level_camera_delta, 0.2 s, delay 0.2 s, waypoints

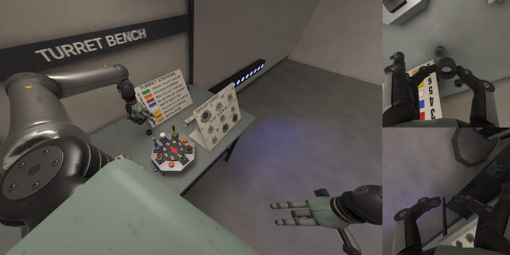R 393 549 49, -6 100 0, -100 -6 3, 18, tips 0 -19 129, 23 102 129, 0 17 131, -23 102 129. L -328 595 556, -1 100 0, -97 -1 -23, 33, tips 0 27 144, 23 -86 142, 0 -24 146, -23 -86 142. Base. Head 32 50. Camera 751, 0 77 64, 100 0 0

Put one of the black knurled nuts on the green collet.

R500500499501499499501t500500500i500500500m500501500r500500500 L580450480499499499485t500468486i500501501m500546474r500501501 B500500500 E496500
